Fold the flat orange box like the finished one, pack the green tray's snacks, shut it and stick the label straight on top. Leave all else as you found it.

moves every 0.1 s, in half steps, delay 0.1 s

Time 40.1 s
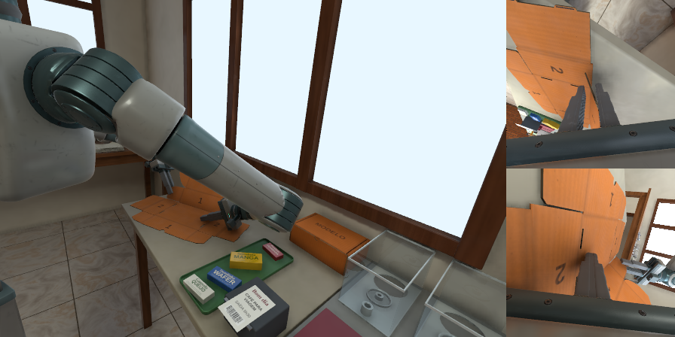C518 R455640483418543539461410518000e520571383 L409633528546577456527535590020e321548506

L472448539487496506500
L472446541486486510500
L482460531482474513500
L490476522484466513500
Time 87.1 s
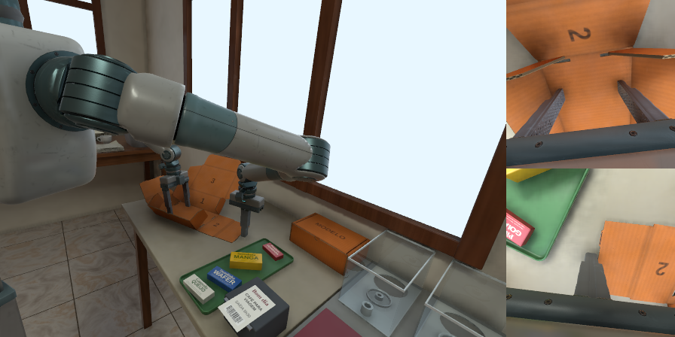C518 R502642459500600500412500547000e535540389 L426641499515599492547500588100e345528511

R486494508e498494512
R485486505
R485478507
R485470507
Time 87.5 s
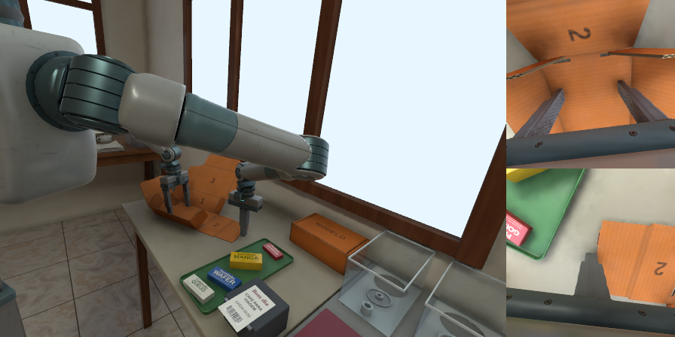C518 R501641459502600500412502547000e534539391 L426641499514599493547500588100e345528511

R479460509
R473452513
R466446517
R461448519
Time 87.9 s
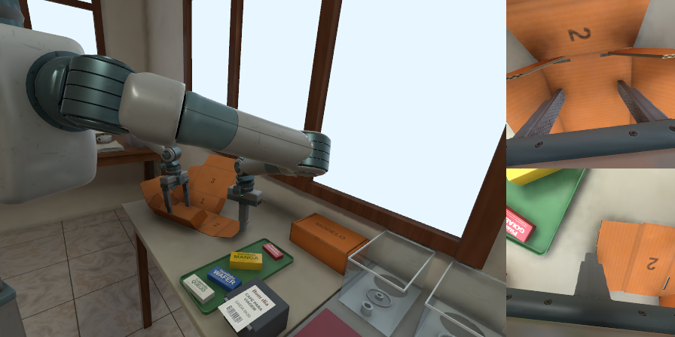C518 R500635460502600500412502547000e535536391 L426641499514599492547500588100e345528511

R455454523
R450462524
R447470527
R450478524e488492532
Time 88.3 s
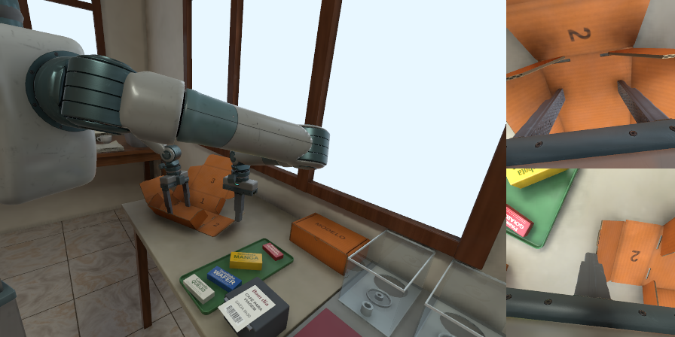C518 R493626464502600500412501547000e534533396 L426641499515599492547500588100e345528511

R482492508
R519506490
R554524471
R570534463500500504500
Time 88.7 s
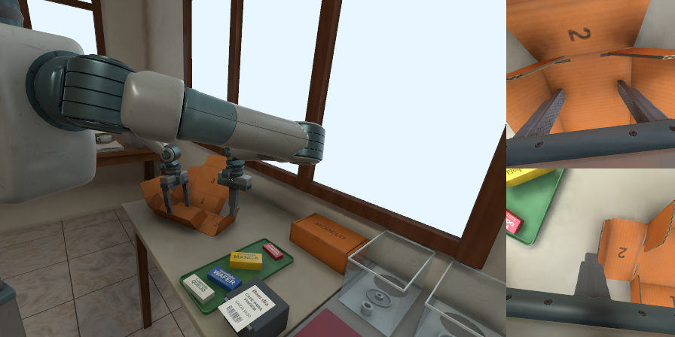C518 R490624465501600500412501547000e534532397 L426641499515599492547500588100e345528511

R554526471506500513500
R527512485512500524500
R505500498518500532500
R499496502518500537500
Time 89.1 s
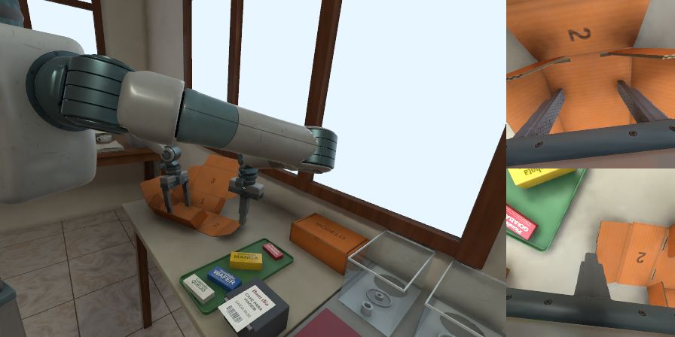C518 R499629460494600503412493547000e538534386 L426641499515599492547500588100e345528511

R497496503520500538500
R497494501520500538500
R497494503521500536500e508510445
R497492503520500538500
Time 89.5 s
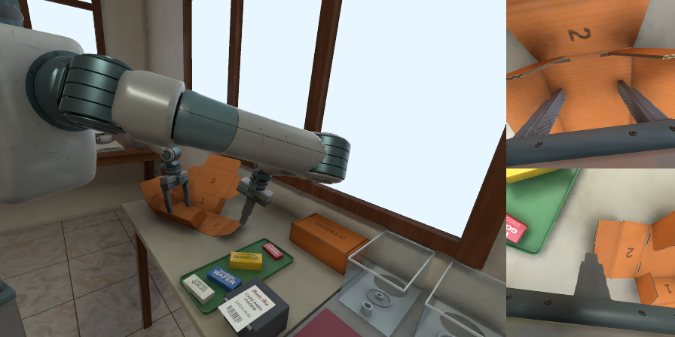C518 R499628460470594516417466544000e540536371 L426641499515599492547500588100e345528511

R499492502518500537500
R499492502519500535500
R499494502512500524500
hold
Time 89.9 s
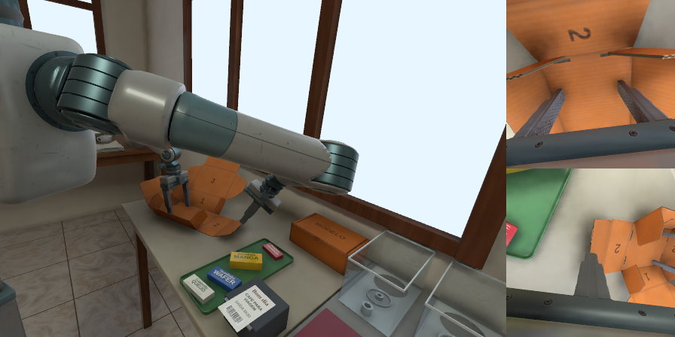C518 R499627460452584525425446539000e541538366 L426641499515599492547500588100e345528511

R499498504503500503500
R497500501
hold
R498500499499500502530
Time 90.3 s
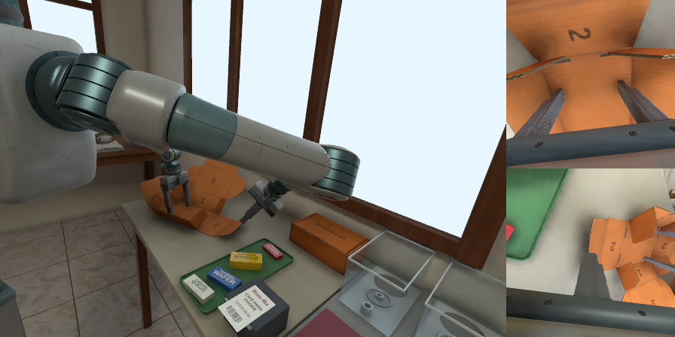C518 R499627461448581528428441537000e540539364 L426641499515599492547500588100e345528511

R497508501505500510500
R495516502510500519500
R487528506511502521500
R479536511511502517500
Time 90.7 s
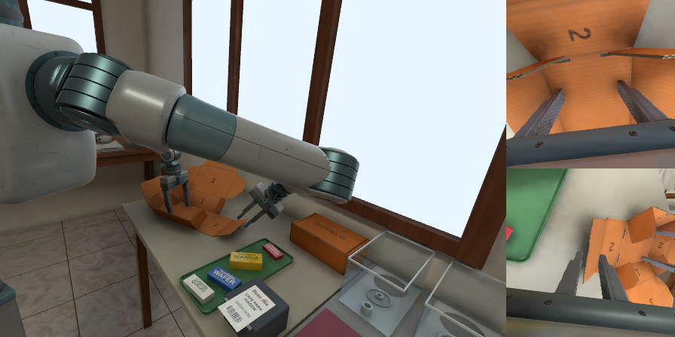C518 R499628460444577529431437536030e540541363 L426641499515599492547500588100e345528511

R468540518505500510500
R462538520502500505500
R462514522e492512527
R461492519
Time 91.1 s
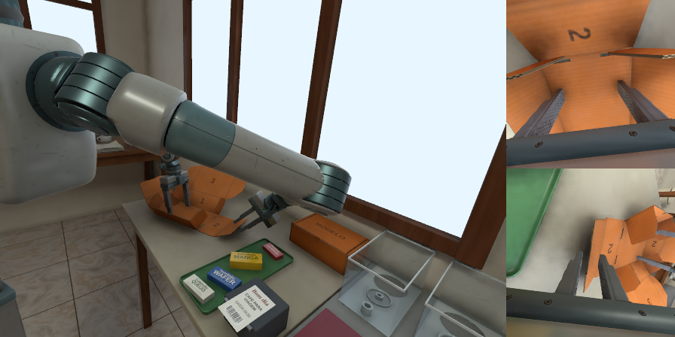C518 R493635463438571533437430533030e537549366 L426641499515599492547500588100e345528511

R473482515
hold
hold
R497498501
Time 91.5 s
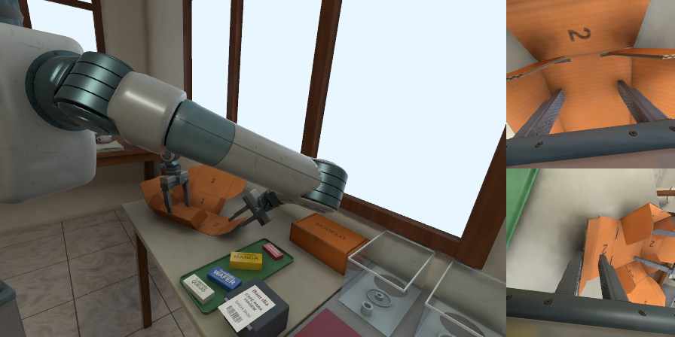C518 R489633465438571533437430533030e537548367 L426641499515599492547500588100e345528511

hold
R497496501499500497470
R492482503492500486500
R487466506487500473500
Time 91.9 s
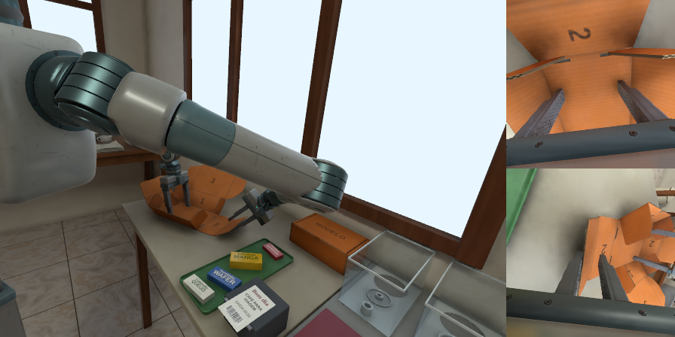C518 R489633465438571533437430533022e537548367 L426641499515599492547500588100e345528511

R482456508480500462500
R479454511479498460500
R473454513478498462500
R473456515480498462500e493450581
